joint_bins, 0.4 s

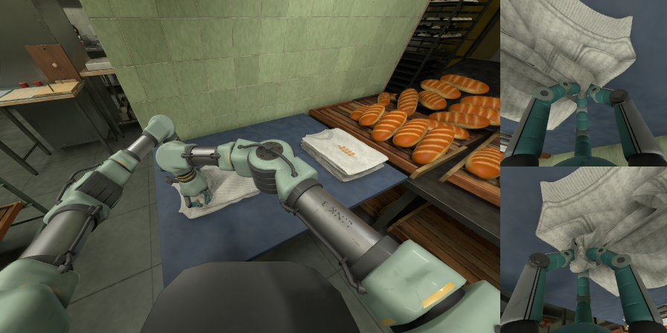R joints 88 -23 -104 52 122 -104 150, 490 175 42, 8 -15 -98, 74 -66 16, 8, tips 0 -17 145, 13 6 146, -4 2 146. L joints 69 29 -56 57 104 -109 -31, 655 262 42, 11 -19 -98, -6 98 -19, 5, tips 0 9 147, 13 -7 144, -5 -6 147. Torso joints 323. Base. Head 0 42. Camera 111 3 564, 74 0 -67, 0 -100 0

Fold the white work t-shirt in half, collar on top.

128 130 126 132 126 128 130 1 128 128 128 128 128 128 128 128 128 128 125 129 124 125 132 124 1 128 128 128 128 128 128 128 128 128 128 128 128 128 128 128
